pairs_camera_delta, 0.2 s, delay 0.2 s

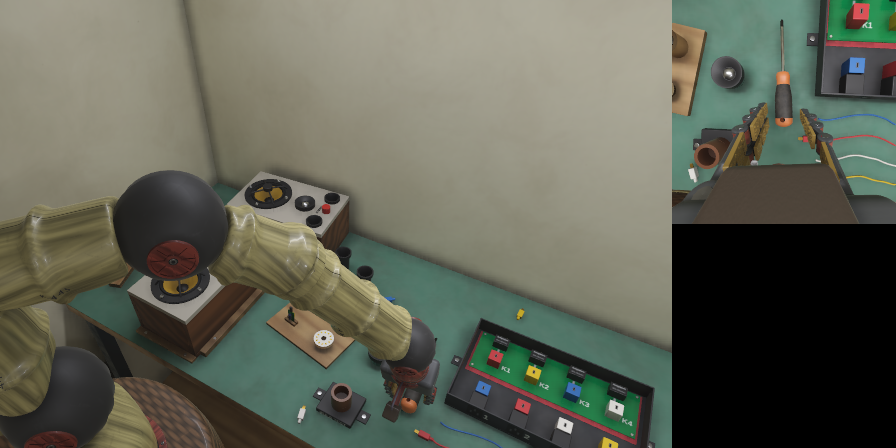R 149 329 991, 14 53 84, 91 27 -32, 52. Base. Camera 954, 0 -76 -65

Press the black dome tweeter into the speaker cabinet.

position x=+0 y=-9 z=-4 rotation rx=-0.6 ry=+0.3 rz=+1.9 grip=+24 | base forward=+0 left=+0 turn_left=+0.0
